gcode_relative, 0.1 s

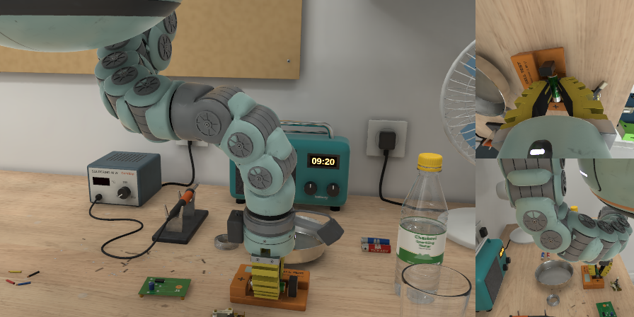R 99 -238 35, 18 1 -98, -98 1 -18, 10. Camera -524 -324 393, 94 20 -27, 21 -98 0

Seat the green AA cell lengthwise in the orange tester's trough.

G91 G1 X0.2 Y0.0 Z-1.0 A0.1 B-0.2 C0.1 S25.4
